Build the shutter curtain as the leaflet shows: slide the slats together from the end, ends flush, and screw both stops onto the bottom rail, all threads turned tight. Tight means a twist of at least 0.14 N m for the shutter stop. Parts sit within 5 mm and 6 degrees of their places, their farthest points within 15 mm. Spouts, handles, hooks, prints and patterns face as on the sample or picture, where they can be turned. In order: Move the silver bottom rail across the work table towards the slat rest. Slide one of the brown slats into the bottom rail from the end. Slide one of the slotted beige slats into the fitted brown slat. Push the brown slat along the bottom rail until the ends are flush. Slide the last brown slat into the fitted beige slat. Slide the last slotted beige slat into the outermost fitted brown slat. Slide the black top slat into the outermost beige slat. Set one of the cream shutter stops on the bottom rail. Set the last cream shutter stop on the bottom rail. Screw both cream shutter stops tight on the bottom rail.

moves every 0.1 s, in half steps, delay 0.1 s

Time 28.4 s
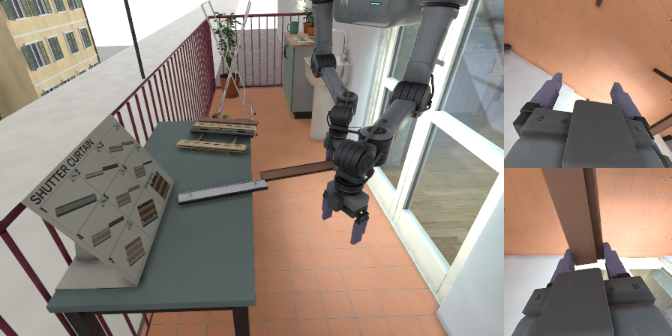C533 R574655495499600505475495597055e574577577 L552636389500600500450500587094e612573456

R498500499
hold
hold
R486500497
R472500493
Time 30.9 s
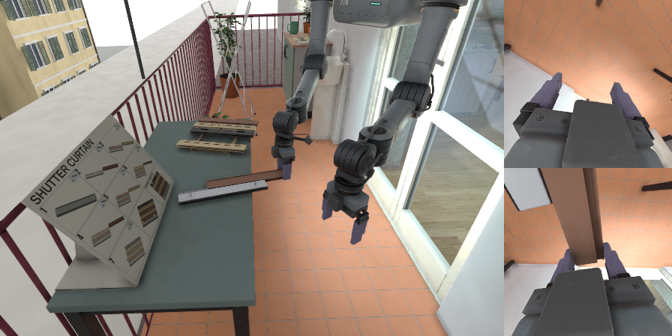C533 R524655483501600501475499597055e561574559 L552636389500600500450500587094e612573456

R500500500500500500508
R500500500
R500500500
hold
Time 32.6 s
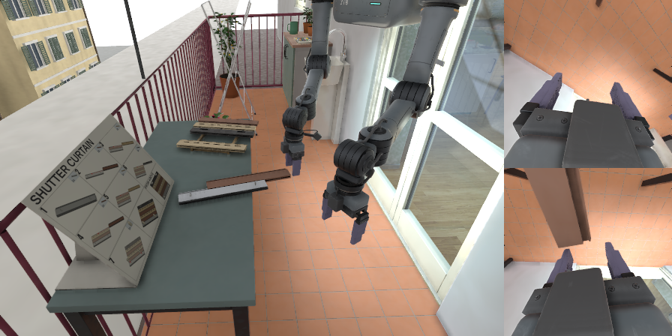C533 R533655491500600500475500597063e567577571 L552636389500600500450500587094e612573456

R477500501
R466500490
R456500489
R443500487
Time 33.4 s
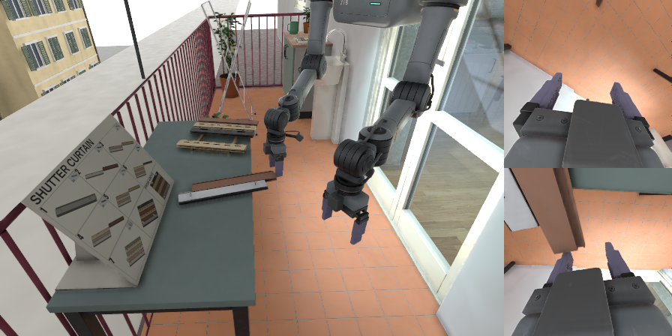C533 R514655488501600500475500597063e558574560 L552636389500600500450500587094e612574456

R478500494
R489500499
R496500500
hold
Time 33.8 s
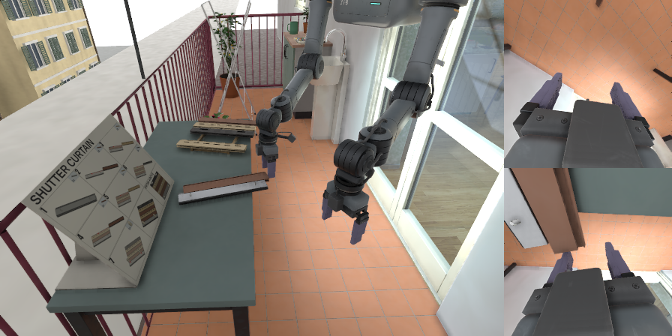C533 R509655486501600500475500597063e556573559 L552636389500600500450500587094e612574456

hold
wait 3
R504484500500500500505
R510466503
R502444513500504500500
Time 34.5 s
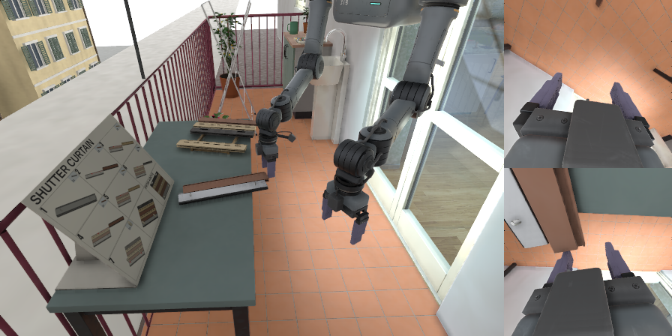C533 R510652486500600500475500597063e557574561 L552636389500600500450500587094e612573456

R487432527500508500500
R463452553500516500500
R446482580502526501500
R438498594502530501500
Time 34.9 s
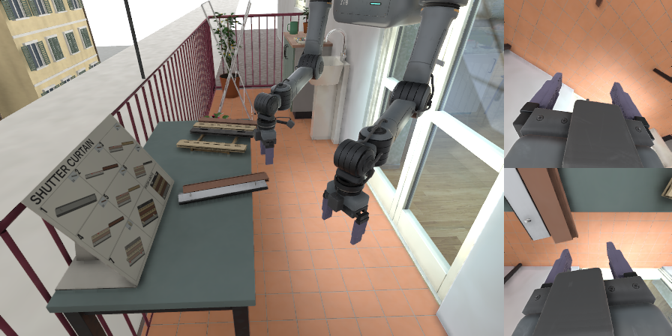C533 R505641495500600499484501599068e558576569 L552636389500600500450500587094e612573456

R437500593500530500500
R438500591500528500500
R438502589500528500500
R443504585500526500500
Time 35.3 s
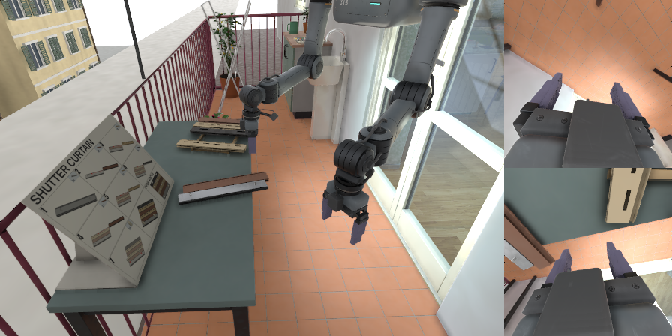C533 R491641516500600500507501600068e559577575 L552636389500600500450500587094e612573456

R450510573500524500500
R469520547502516501500
R488528518
R498520503
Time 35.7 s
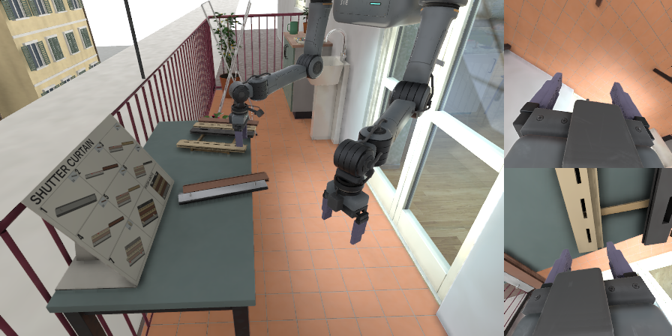C533 R482645529500600500522500598068e558577575 L552636389500600500450500587094e612573456

R500506500500500500500
R500500500
hold
hold
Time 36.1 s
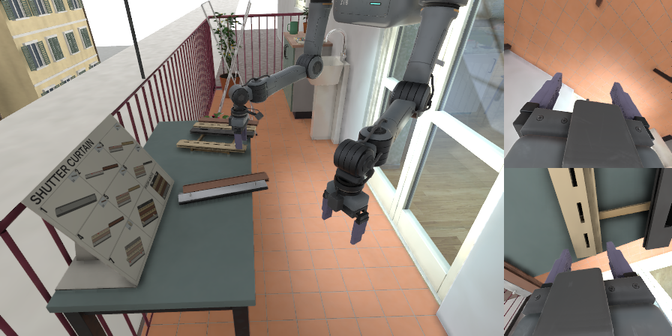C533 R482646529500600500522500598068e558577575 L552636389500600500450500587094e612573456

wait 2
R498510499
R498520499
R500526500
R500526500
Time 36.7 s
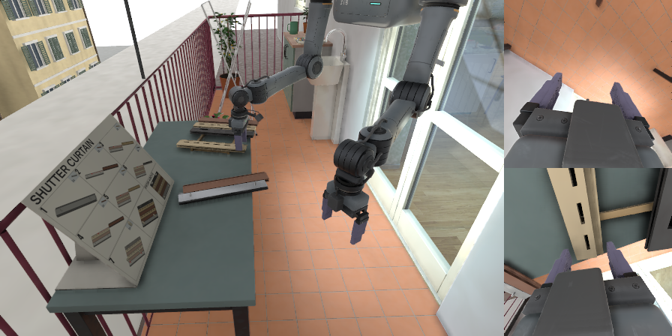C533 R482649529500600500522500598068e558577574 L552636389500600500450500587094e612573456

R500518500
hold
hold
hold
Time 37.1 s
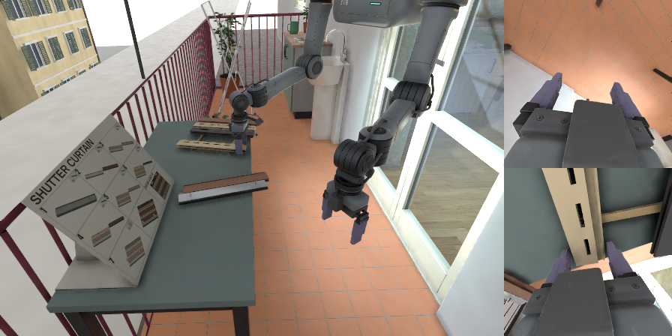C533 R482652529500600500521500598068e558577573 L552636389500600500450500587094e612573456

R500500500500500500460
R500500500500500500460
R500500500500500500460
hold
R500500500500500500460
R500500500500500500490
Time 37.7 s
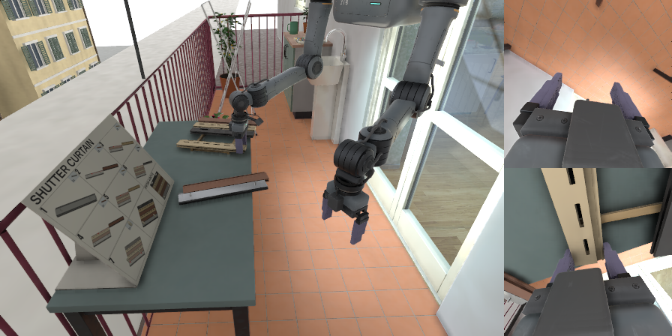C533 R482652529500600500521500598055e558577573 L552636389500600500450500587094e612573456

R500492500500500500490
R499478502500500500490
R502464501
R508454498
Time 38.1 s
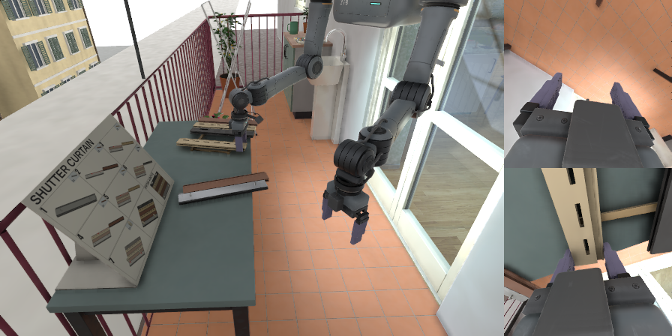C533 R482648529500600500521500598055e558577575 L552636389500600500450500587094e612573456

R527458492500496500500
R554474489500492500500
R580488485500488500500
R593496481500486500500
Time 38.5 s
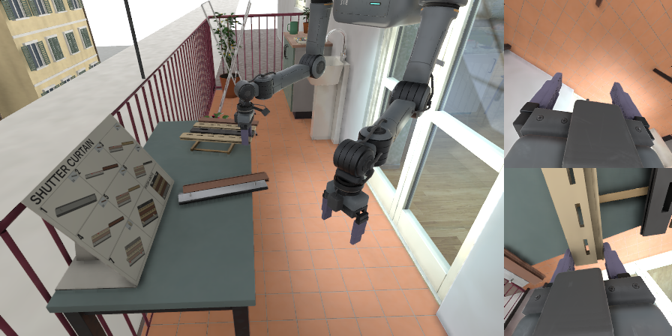C533 R493641527500600500516500599055e565578581 L552636389500600500450500587094e612573456

R600500478500486500500
R602500477500486500500
R601500479500486500500
R600500478500486500500
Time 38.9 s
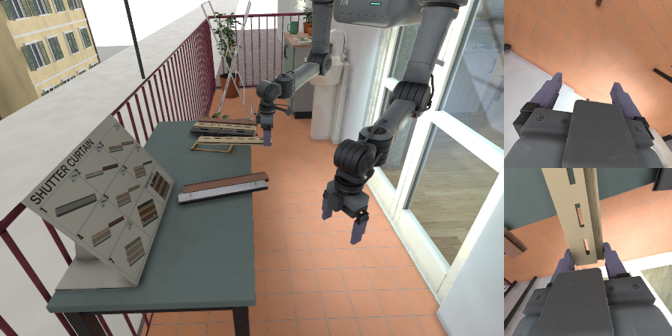C533 R516641522500600500505500600055e572577591 L552636389500600500450500587094e612573456

R600500478501486498500
R600500478501486498500
R600500478500486500500
R601500479500486500500
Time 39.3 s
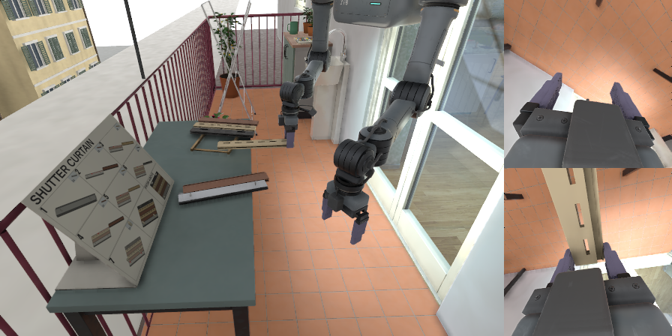C533 R538641517500600500495500600055e572576599 L552636389500600500450500587094e612573456

R601500479498486499500
R600500478498486499500
R601500476500486500500
R600500478500486500500
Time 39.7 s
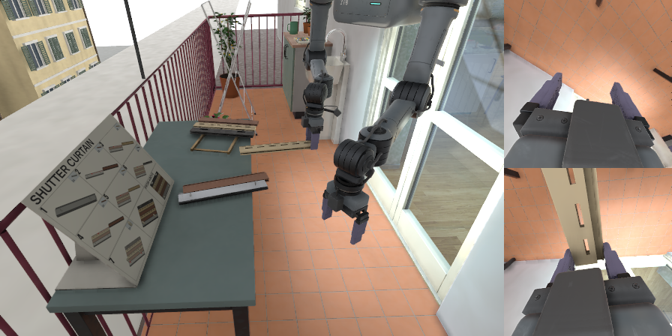C533 R561641512500600500484500599055e567576600 L552636389500600500450500587094e612573456

R591506480500488500500
R579518482500490500500
R556532486498492499500
R532546493
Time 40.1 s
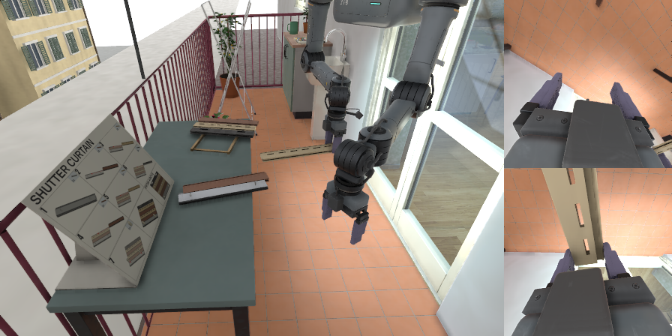C533 R578645509500600500476500597055e567577596 L552636389500600500450500587094e612573456

R513548498500498500500
R502540501
R498526499
hold
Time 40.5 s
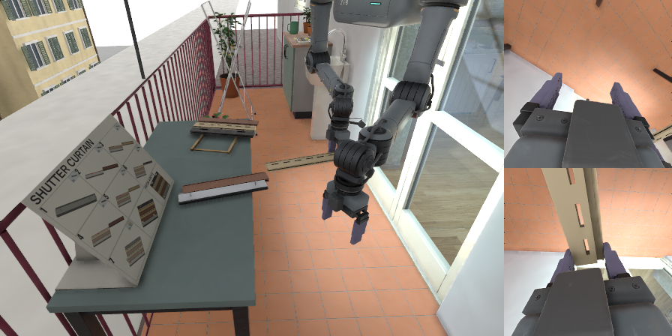C533 R579654508500600500475500597055e572577594 L552636389500600500450500587094e612573456

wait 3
R500500500
hold
hold
R492500498503500502500
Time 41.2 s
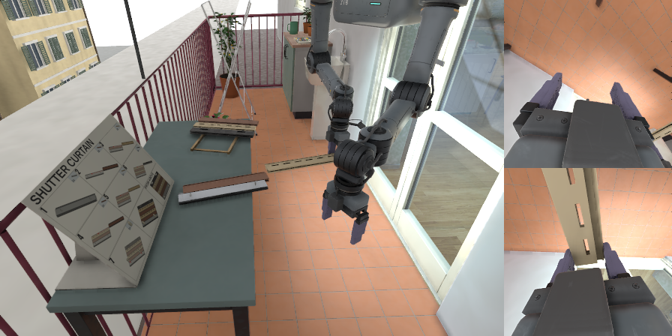C533 R579654508500600500475500597055e572577594 L552636389500600500450500587094e612573456

R486500497506500501500
R485500494506498501500
R489500496506498501500
R489502499
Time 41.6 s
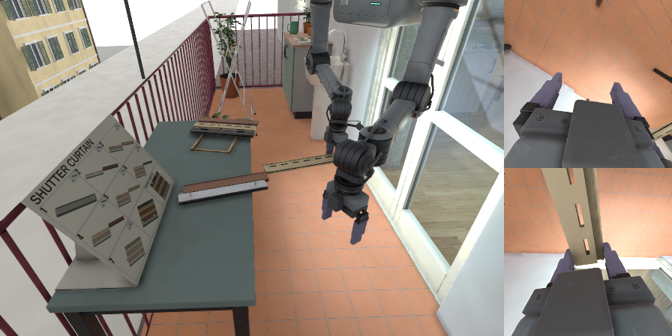C533 R577655507499600505474495596055e570577591 L552636389500600500450500587094e612573456

R488502498
R489500496
R490500497
hold
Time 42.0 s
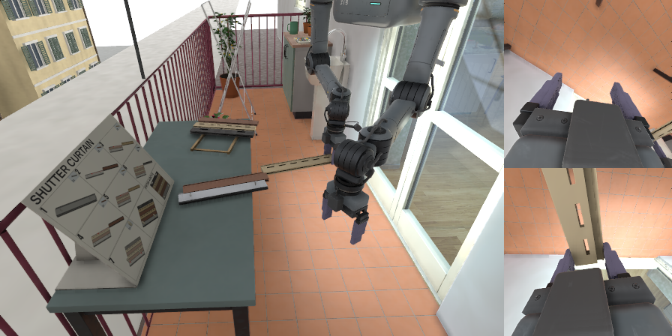C533 R574655507499600505474495596055e570577590 L552636389500600500450500587094e612573456

R497500501
hold
hold
R486500497
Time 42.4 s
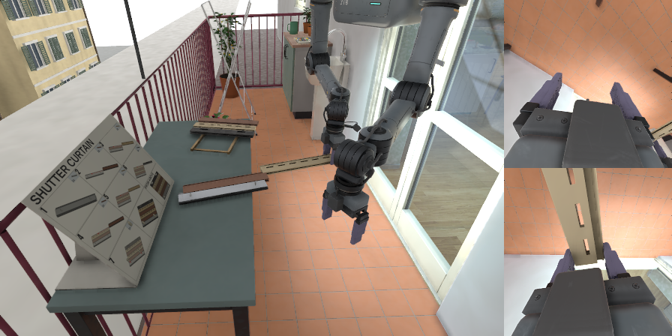C533 R574655507499600505474495596055e570577590 L552636389500600500450500587094e612573456

R470500492
R462500490
R462500490
R464500491
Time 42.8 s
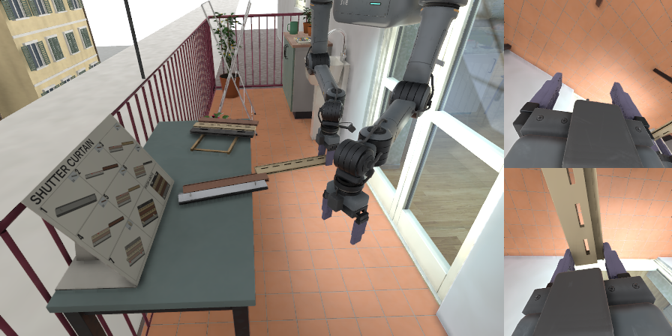C533 R567655505499600505474495596055e570578589 L552636389500600500450500587094e612573456

R464500491
R454502488496500500500
R442502486490502497500
R430500481
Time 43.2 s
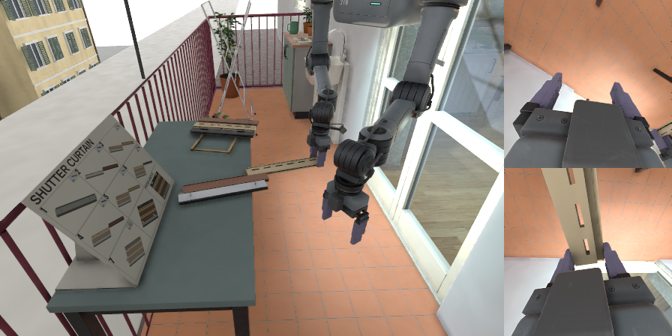C533 R556655502500600502475498597055e571578587 L552636389500600500450500587094e612573456

R421500481498500499500
R416500478
R416498478
R416498478
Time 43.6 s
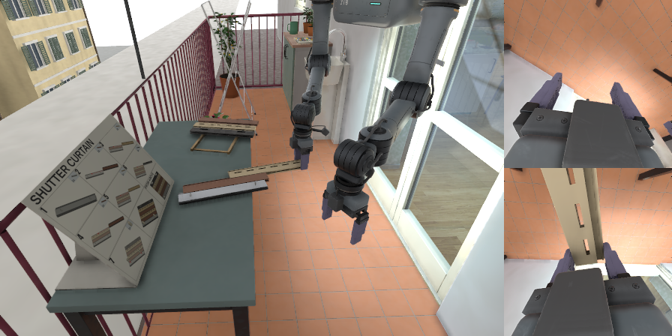C533 R538655498501600501474499597055e569578579 L552636389500600500450500587094e612574456

R420498478
R438500484
R460500489
R481500496
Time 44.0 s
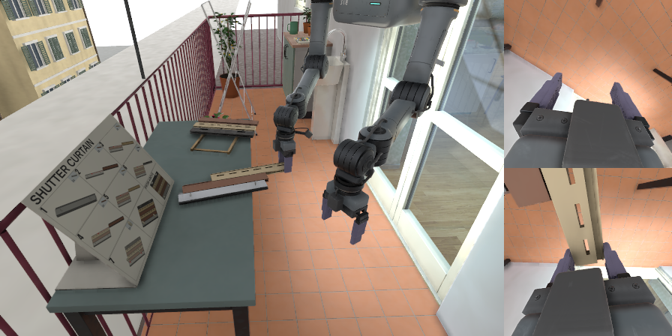C533 R525655494501600501475499597055e564577571 L552636389500600500450500587094e612574456

R494498499
hold
hold
R500500500500500500510
R500500500500500500508
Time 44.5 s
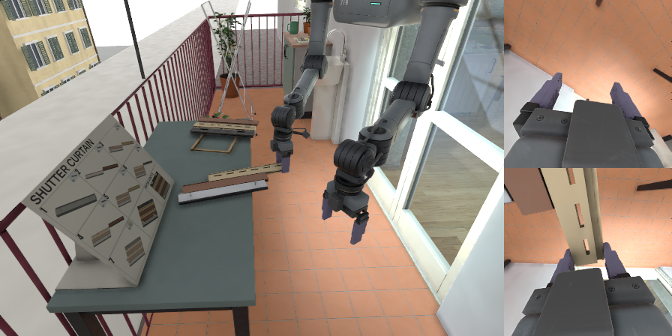C533 R524655494502600501475499597055e564577571 L552636389500600500450500587094e612573456

hold
hold
R503500502
R514500503499500502500
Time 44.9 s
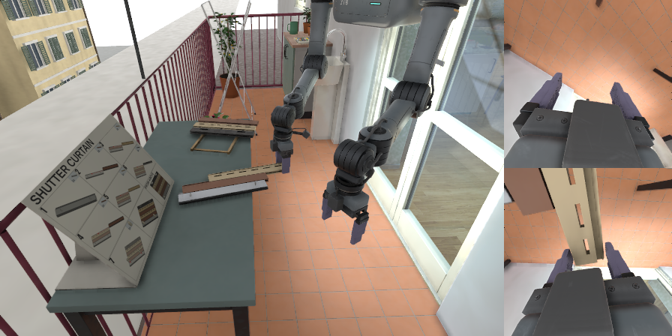C533 R524655494501600501475499597063e564577571 L552636389500600500450500587094e612573456

R526500507
R538500510
R536500509499500502500
R530500508
